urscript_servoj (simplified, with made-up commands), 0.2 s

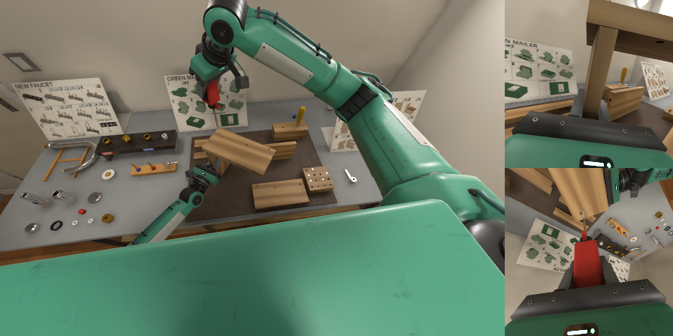R joints 78 16 -60 103 66 -93 33, 593 53 466, 35 35 -87, -71 71 0, 42. L joints 6 28 -42 98 50 14 153, 576 73 154, 81 -57 11, -57 -82 -4, 18. Torso joints 846. Base. Head -9 58. Camera 124 -9 762, 52 -8 -85, -15 -99 0
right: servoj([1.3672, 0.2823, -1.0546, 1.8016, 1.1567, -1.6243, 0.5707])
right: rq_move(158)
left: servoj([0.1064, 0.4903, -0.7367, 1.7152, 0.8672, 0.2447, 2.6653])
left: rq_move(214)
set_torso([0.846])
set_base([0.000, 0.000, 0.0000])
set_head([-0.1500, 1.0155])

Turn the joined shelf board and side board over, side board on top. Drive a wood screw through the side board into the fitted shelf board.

right: servoj([1.3644, 0.2775, -1.0582, 1.7639, 1.1466, -1.6054, 0.5394])
right: rq_move(181)
left: servoj([0.1022, 0.4867, -0.7292, 1.7186, 0.8745, 0.2312, 2.6655])
left: rq_move(255)
set_base([0.000, 0.000, -0.0005])
